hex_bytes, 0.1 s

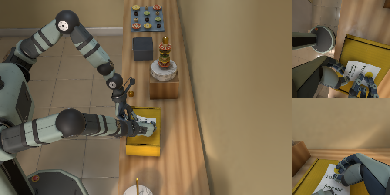R 12 1129 881, 10 64 76, 96 14 -24, 11, tips 13 27 104, 20 52 105, 6 48 104, -8 34 56. L -51 1114 888, 71 52 -46, 56 -82 -7, 14, tips 12 -27 104, 20 -53 105, 6 -53 105, -8 -34 55. Base. Camera 1219, 0 74 68, 100 0 0

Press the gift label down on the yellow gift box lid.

800800800800800800CEF80080080080080080080180F80D8008008007DE7C37BC800800800D61800800800800800800800800800800800800800800800
